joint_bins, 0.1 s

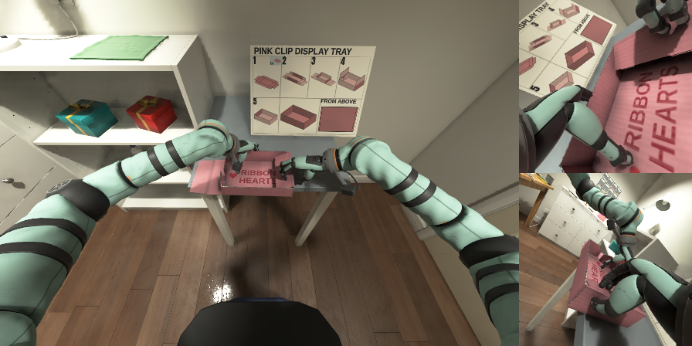R joints 46 52 -30 110 105 -63 -6, 495 -94 846, 2 34 -94, 35 88 33, 22, tips 15 23 103, 18 54 103, 3 63 103. L joints 70 40 -54 94 71 -69 44, 594 36 812, 4 -4 -100, -77 64 -6, 81, tips 12 12 101, 16 -81 106, 3 -90 105. Torso joints 161. Base. Head 0 39. Camera 197 -3 1266, 61 0 -79, 0 -100 0

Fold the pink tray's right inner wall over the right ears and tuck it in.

132 126 127 119 141 118 111 153 127 126 128 128 130 128 128 128 128 128 128 128 128 128 128 129 221 128 128 128 128 128 128 128 128 128 128 128 128 128 128 128
